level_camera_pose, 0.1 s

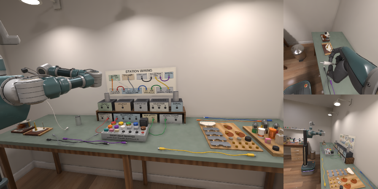R -738 177 904, -20 95 -26, -62 8 78, 0, tips 16 35 106, 24 55 107, 7 45 63, -10 43 56, -23 42 51. Base. Camera 529, -1 21 98, 100 6 0
R316544476480595474438508578000t500500500i500500500m500500500r500500500l500500500 B500500500

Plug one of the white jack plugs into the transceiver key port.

Rt504511494i497490493m500500499
